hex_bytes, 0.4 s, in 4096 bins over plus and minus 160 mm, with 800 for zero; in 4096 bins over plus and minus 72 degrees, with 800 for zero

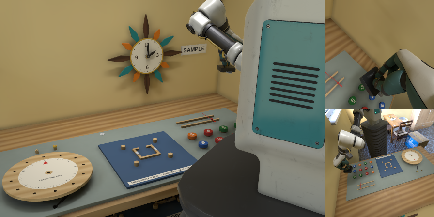R 238 317 1268, 1 100 0, 78 0 62, 0, tips 15 38 124, 17 55 126, 6 44 67, -10 42 59, -22 41 54. Base. Camera 590, 0 37 93, 100 0 0

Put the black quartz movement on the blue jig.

81051997380380349EFFF8058387E48067C27E48018117DA7F880B7DE7FD80D7E4800800800
